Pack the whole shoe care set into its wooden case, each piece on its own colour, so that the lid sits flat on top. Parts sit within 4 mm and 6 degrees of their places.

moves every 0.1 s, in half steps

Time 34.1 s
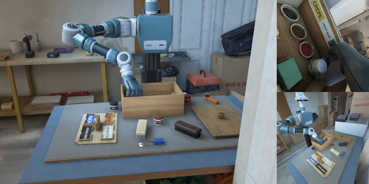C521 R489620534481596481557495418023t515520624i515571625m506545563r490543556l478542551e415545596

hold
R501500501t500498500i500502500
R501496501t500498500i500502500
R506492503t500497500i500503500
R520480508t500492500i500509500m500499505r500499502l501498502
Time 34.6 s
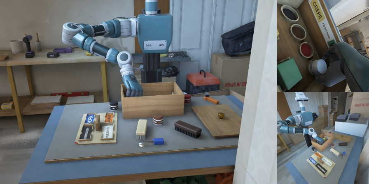C521 R490619534481596481557495418028t515516624i515575626m506545563r490543556l478542551e415545596

R540466517i500509500m500499506r500498506l501498506
R567454529m500501507r500498504l500499504
R588448539m500500506r500497504l500499503
R602448545500498497500m500500505r500498504l500500502
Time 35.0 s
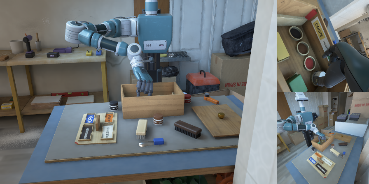C521 R504610540482596481557495418039t515510624i515583626m506544571r490540561l478539556e421541590

R606450546m500499504
R606452546501500496500e573474446
R606452546501500496500r500500502l500500502
R606454546500500494500t500501500r500501501
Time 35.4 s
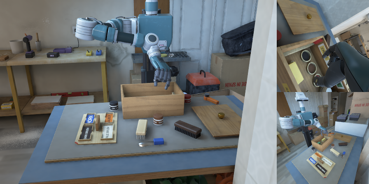C521 R527600550485597481557493418039t515510624i515583626m506543574r490539565l478539558e436536579

R606454546500498494500r500501501
R608454545500498494500r500501501l501500501
R606464546500500494500
R598502543500500494500
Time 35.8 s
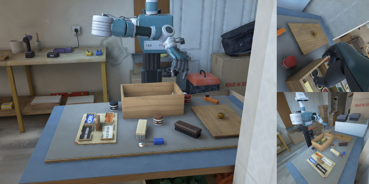C521 R549592559489598481557491419038t515510624i515583626m506543574r490540566l479539559e457532571

R584544535
R555578524500498497500
R530588513
R510578507500500497500
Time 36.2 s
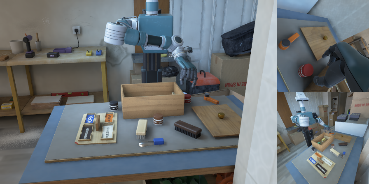C521 R559608563491598481558490419038t515510624i515583626m506543574r490540566l479539559e472541567

R504560504
R501532501
R501512501
hold
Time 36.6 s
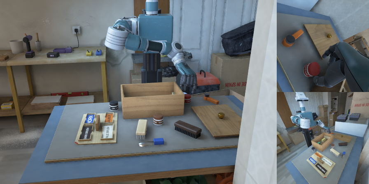C521 R559614563491598481557489419038t515510624i515583626m506543574r490540566l479539559e473546567

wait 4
R499500501
hold
hold
hold
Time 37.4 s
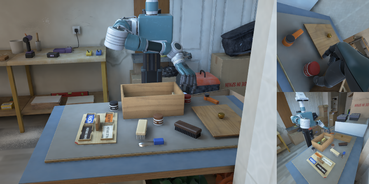C521 R559614563491598481557489419038t515510624i515583626m506543574r490540566l479539559e472546567

R503514503t500502500i500497500
R503530503t500504500i500495500
R500536503t500504500
R501528501t500504500i500495500
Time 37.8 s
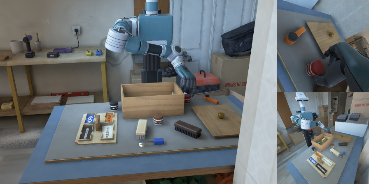C521 R559619563491598481558490419033t515513624i515579626m506543574r490540566l479539559e473549567

R501520501t500504500i500495500
R501512501t500504500i500495500
R500506503t500504500i500495500
Rt500504500i500495500
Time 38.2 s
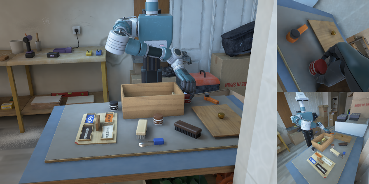C521 R559622563491598481557490419026t515518624i515574626m506543574r490540566l479539559e473551567

R501500501t500504500i500495500
Rt500502500i500497500
R501500501t501509499i501491498m500500498r500500498l500500499
Rt501515497i501485496m500500497r500500497l500500497
R501496501t502518496i502483495m500500497
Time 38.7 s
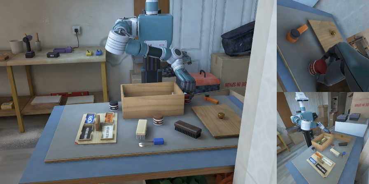C521 R559622563491598481557490419023t515519625i515571625m506543572r490540565l479539558e473551567

R501474499t501519496i502482496m500500497r500500497
R501446493m500500497r500500497l501501498
R500414486i502483496m500500497l501501498
R500390483m500500497r500500497l501501498
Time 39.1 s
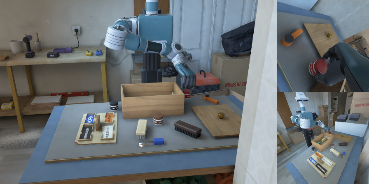C521 R559612561491598481557489419023t515519624i515570626m506544569r490540561l479540555e472544567

R500378483m500500497r500500497l500500498
R490384482
R452422472t502519496m500500497r500501497l500500498
R411466465501500501500
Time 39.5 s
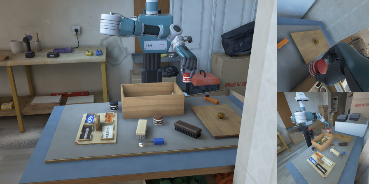C521 R555589557492598481558489419023t515520624i515570625m507544566r490540558l479540553e464530569

R385500460
R381512461m500501498r499501499l500501499
R384522461
R390532461
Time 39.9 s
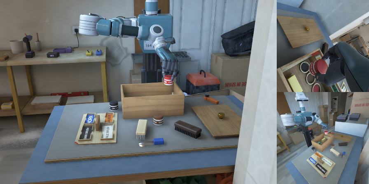C521 R530591548491598482557490419023t515520624i515570625m507544563r490542557l478541552e438532578

R398550461m500501500r500501499l500501499
R409564461500502500500
R426574464
R445576468
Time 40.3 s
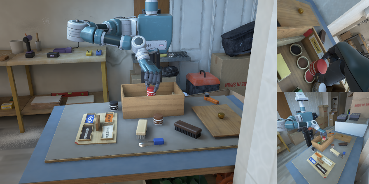C521 R510604539491598482557490418023t515520624i515570625m506545563r490542556l478542551e422541588

R465568479
R480552486
R490530493
hold
